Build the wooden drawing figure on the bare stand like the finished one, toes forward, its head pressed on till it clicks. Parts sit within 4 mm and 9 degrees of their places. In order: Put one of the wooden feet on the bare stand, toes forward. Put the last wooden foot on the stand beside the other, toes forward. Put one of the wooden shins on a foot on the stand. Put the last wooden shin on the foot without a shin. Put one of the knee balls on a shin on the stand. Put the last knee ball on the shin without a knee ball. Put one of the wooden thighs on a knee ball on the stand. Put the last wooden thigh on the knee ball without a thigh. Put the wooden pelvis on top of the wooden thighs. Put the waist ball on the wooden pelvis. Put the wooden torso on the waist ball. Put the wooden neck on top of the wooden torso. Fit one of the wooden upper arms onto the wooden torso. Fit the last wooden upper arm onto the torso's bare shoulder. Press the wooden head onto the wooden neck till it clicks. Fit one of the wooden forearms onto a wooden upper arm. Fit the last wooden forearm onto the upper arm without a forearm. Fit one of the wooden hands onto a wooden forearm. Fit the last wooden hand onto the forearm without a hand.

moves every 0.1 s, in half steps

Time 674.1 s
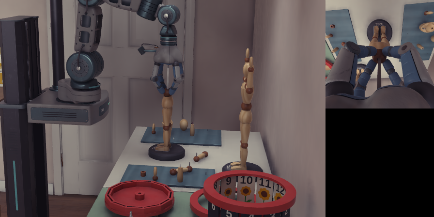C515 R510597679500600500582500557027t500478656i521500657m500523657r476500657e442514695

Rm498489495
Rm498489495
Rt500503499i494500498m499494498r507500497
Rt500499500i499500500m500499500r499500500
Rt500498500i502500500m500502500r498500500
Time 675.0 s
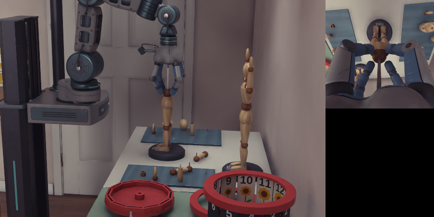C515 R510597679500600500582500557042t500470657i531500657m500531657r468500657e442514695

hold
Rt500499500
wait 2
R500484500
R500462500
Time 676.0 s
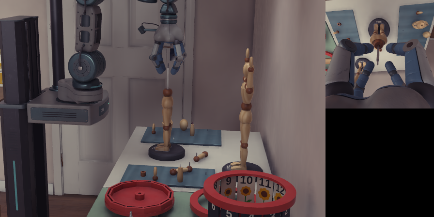C515 R510578680501600500582500557045t500468657i532500657m500532657r468500657e440514696

R509434539
R507462554500498500500t500493500i506500500m500506500r494500500
R507494572500496500500t500489500i511500500m500511500r489500500
R505522586
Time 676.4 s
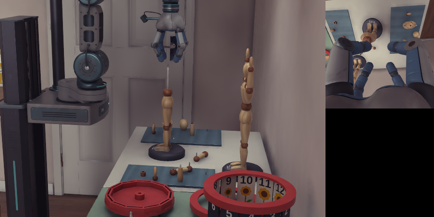C515 R512570693500600500581500559059t500461657i539500657m500538657r462500657e441514699

R504548591t500494500
R501564587500498500500
R498576580500496500500
R499582575
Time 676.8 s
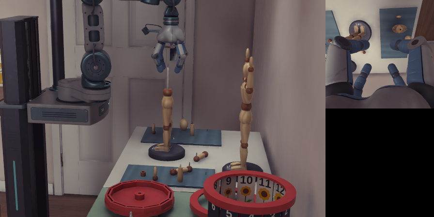C515 R512585711500600499580501561067t500457657i543500657m500543657r457500657e441514702

R498586569502496500500
R497588565502496500500
R496592560502496500500
R496596558
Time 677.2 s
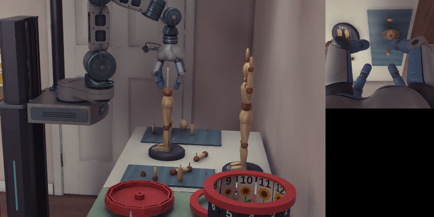C515 R512604725500600499578501563067t500457657i543500657m500543657r457500657e446514705

R497598551
R496600545
R496600537
R499596527
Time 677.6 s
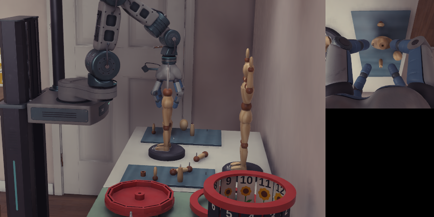C515 R511625734499600500578501563067t500457657i543500657m500543657r457500657e458515711

R498574514
R499550506
R500524500e514508502
hold
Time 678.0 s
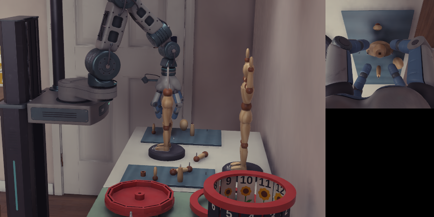C515 R511635736500600500578500563067t500457657i543500657m500543657r457500657e466517715

hold
hold
R500520502500498500500
R500538502
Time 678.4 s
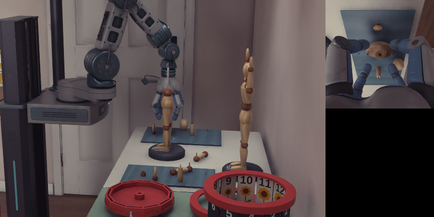C515 R511637736500600500577500563067t500457657i543500657m500543657r457500657e467517715

R502548502
R502544500
R500528498
hold
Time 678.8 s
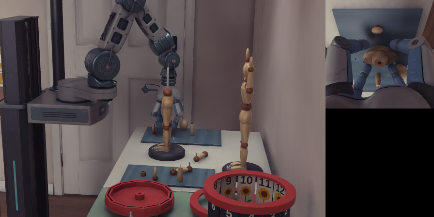C515 R511645736500600500577500563067t500457657i543500657m500543657r457500657e474520719

hold
Rt500505500i495500500m500495500r504500500
R500500500
Ri495500500r504500500
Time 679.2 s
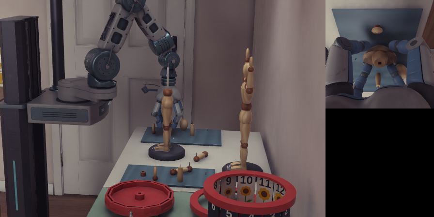C515 R511645736500600500577500563060t500461657i539500657m500539657r460500657e474520719

Rt500505500i495500500m500495500r504500500
Ri495500500m500495500r504500500
Rt500504500i495500500r504500500
Rt500504500i495500500m500495500r504500500
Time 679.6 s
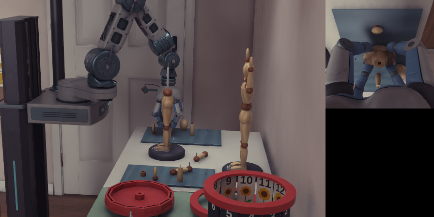C515 R511645736500600500577500563051t500465658i534500658m500535658r464500657e474520719

Rt500499500i499500500m500501500r504500500
Rt500501499i498500499m500498499r501500499
Rt500504498i493500497m500493497r506500498
Rt500508498i488500496m500488496r510500497
Rt500508498i487500496m500487496r512500496
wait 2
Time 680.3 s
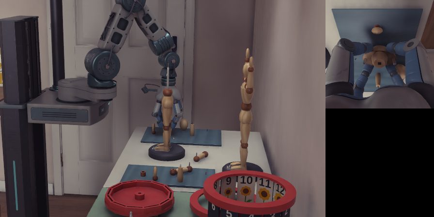C515 R511645736500600500577500563049t500466657i533500657m500534657r466500657e474520719

R502484498
R503462495
R505434485
R508412474500502500500
